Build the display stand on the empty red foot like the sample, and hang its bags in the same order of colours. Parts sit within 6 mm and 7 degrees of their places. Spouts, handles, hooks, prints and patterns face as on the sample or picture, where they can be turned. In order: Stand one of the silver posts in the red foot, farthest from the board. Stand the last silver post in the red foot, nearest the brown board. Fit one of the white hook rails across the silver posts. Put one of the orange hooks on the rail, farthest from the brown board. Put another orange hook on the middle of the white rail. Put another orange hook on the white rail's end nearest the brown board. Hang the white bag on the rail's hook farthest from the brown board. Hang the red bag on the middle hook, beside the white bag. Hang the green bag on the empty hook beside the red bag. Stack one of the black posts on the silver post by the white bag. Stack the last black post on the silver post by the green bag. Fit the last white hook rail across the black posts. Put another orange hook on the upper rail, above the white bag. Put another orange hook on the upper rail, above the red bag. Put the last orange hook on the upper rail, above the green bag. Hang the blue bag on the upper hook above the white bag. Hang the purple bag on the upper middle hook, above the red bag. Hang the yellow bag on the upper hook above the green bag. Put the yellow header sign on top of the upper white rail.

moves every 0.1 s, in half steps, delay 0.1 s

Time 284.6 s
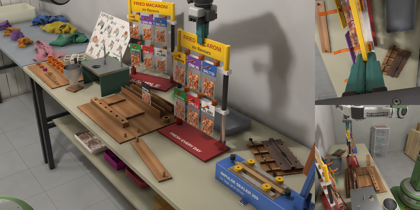C528 R543617597500600500580500561005e482566653

hold
hold
R499504502500498500514
hold
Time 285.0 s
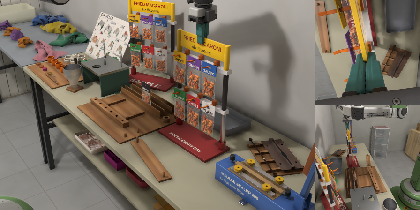C528 R543617597500600500580500561005e482566653

hold
R500504500
hold
hold
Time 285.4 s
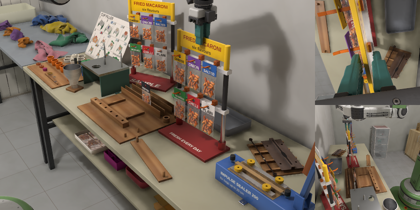C528 R543618598500600500579500561019e482566653

R500496500
R500486500
R500474500
R498454499
R492442500500500500540
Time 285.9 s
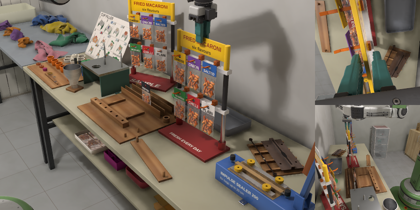C528 R543615598500600500579500561019e483565653

R473452500e488468511
R453470503
R432486505
R413498504
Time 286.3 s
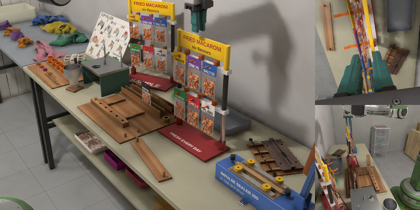C528 R538606598500600500579500561025e480559656

R403516505
R400532506e448522541
R405548505e448528537
R412560503e452540530
